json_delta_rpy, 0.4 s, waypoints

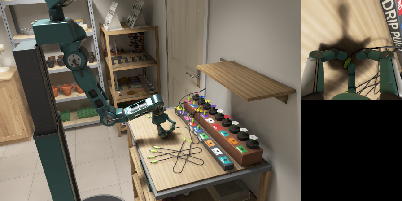R 507 -49 21, 37 -16 -92, 26 -93 27, 26, tips 0 -21 137, 18 10 136, -18 11 136. Base. Camera 115 -1185 808, 23 87 -43, 96 -28 -5

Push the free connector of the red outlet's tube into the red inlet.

{"arm": {"position": {"x": 0.3, "y": -0.5, "z": -1.1}, "rotation": {"roll": 0.0, "pitch": 0.0, "yaw": -0.1}, "grip": 0.13, "thumb": {"thumb_x": 0.0, "thumb_y": 6.0, "thumb_z": 0.0}, "index": {"index_x": -4.0, "index_y": -2.0, "index_z": 0.0}, "middle": {"middle_x": 4.0, "middle_y": -2.0, "middle_z": 0.0}}}
